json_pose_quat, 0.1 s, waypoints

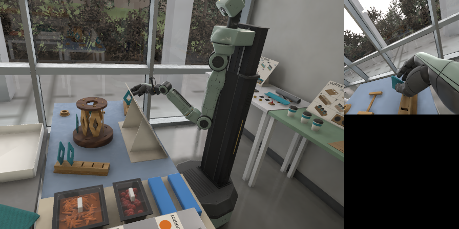R 433 -421 877, 82 -32 -47, -38 -93 -3, 19, tips 20 37 149, 31 75 150, 8 75 149, -13 48 80. Base. Camera 1073 968 1486, -53 -73 -44, -83 54 11
{"arm": {"position": [0.433, -0.421, 0.877], "rotation": [0.087, 0.841, -0.172, 0.505], "gripper": 0.019, "thumb": [0.020, 0.037, 0.149], "index": [0.031, 0.075, 0.150], "middle": [0.008, 0.075, 0.149], "ring": [-0.013, 0.048, 0.080]}, "base": [0.000, 0.000, 0.000]}

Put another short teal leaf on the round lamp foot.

{"arm": {"position": [0.433, -0.420, 0.878], "gripper": 0.004, "thumb": [0.020, 0.046, 0.149], "index": [0.031, 0.065, 0.150], "middle": [0.008, 0.068, 0.149], "ring": [-0.013, 0.048, 0.079]}, "base": [-0.001, 0.000, 0.000]}
